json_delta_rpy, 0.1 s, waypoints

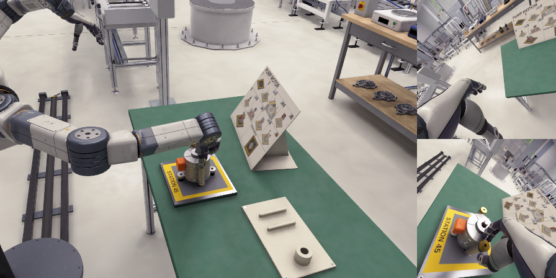R 529 -563 997, 0 0 -100, 76 65 0, 33, tips 15 23 124, 24 71 126, 7 71 125, -10 40 66, -22 39 59. L 495 86 1226, 0 0 -100, -100 0 0, 96, tips 15 12 123, 21 -106 124, 4 -106 125, -13 -107 122, -28 -104 102. Camera -127 -1220 1714, 60 58 -56, 71 -70 4

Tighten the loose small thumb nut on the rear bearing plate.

{"right": {"position": {"x": 0.5, "y": 0.5, "z": 0.3}, "rotation": {"roll": 0.3, "pitch": -0.6, "yaw": 13.4}, "grip": 0.35, "thumb": {"thumb_x": 0.0, "thumb_y": -1.5, "thumb_z": 0.0}, "index": {"index_x": 0.0, "index_y": 0.5, "index_z": -0.2}, "ring": {"ring_x": 0.0, "ring_y": 0.1, "ring_z": 0.1}, "little": {"little_x": 0.4, "little_y": 0.5, "little_z": -0.3}}, "left": {"position": {"x": 0.5, "y": -0.3, "z": -0.3}, "rotation": {"roll": 0.0, "pitch": 0.1, "yaw": 0.0}}}
